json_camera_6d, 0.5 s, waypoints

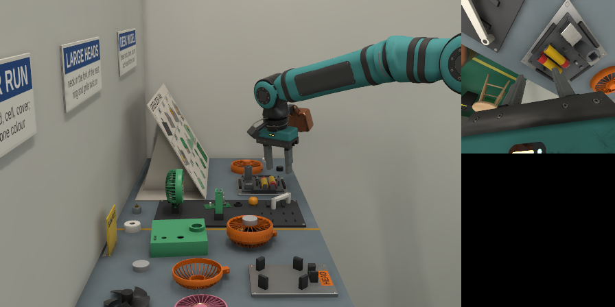R 137 38 1550, 10 92 39, -80 -16 58, 52. Base. Camera 509, 1 -97 -26
{"arm": {"position": [0.137, 0.038, 1.550], "rotation": [-0.598, 0.367, -0.713, -0.796, -0.162, 0.584], "gripper": 0.052}, "base": [0.000, 0.000, 0.000]}

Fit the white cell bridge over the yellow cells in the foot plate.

{"arm": {"position": [0.142, 0.041, 1.536], "rotation": [-0.004, 0.534, -0.845, -1.000, -0.008, 0.000], "gripper": 0.041}, "base": [0.000, 0.000, 0.000]}
